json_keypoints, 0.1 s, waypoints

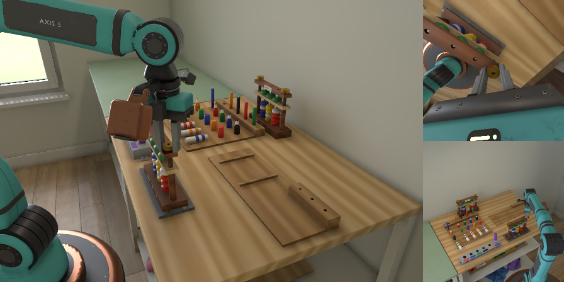R 399 -266 935, 0 0 -100, 59 -81 0, 27. Base. Camera 134 -838 1258, 49 74 -45, 83 -56 -1
{"arm": {"points": [398.8, -265.4, 1055.3, 385.0, -246.8, 935.3, 412.5, -284.8, 935.4]}, "base": [0.0, 0.0, 0.000]}

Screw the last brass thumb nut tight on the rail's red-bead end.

{"arm": {"points": [399.6, -265.6, 1056.2, 394.0, -257.3, 936.2, 404.6, -274.6, 936.3]}, "base": [0.0, -0.8, 0.000]}
